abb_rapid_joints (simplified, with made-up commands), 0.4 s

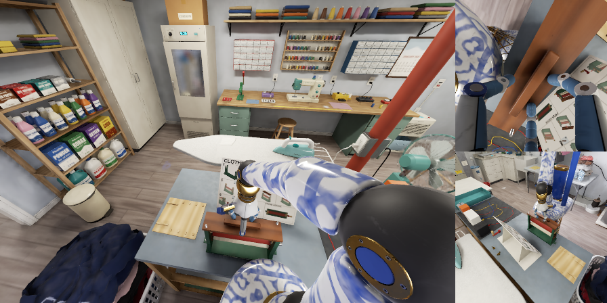R joints -29 1 -2 131 5 53 24, 308 146 1050, -10 2 -99, 99 0 -10, 63, tips 0 -39 147, 34 20 146, -34 20 146. Torso joints 589. Base. Camera 25 163 1625, 77 11 -63, 14 -99 0
MoveAbsJ [-29.1,0.5,-1.9,130.8,4.7,53.3,24.2], v10, fine, tool0;
g_MoveTo 62.5;
Set_thumb [0.0,-39.0,146.7];
Set_index [34.3,19.9,146.1];
Set_middle [-33.6,20.1,146.4];
Set_torso [589.4];
Set_base [0.0,0.0,0.0];

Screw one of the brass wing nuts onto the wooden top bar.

MoveAbsJ [-28.9,-1.2,-2.0,129.3,4.5,56.5,24.6], v20, fine, tool0;
g_MoveTo 45.4;
Set_thumb [0.0,-28.8,146.7];
Set_index [25.6,14.8,146.1];
Set_middle [-25.5,14.5,146.4];
Set_base [-0.1,0.0,0.0];
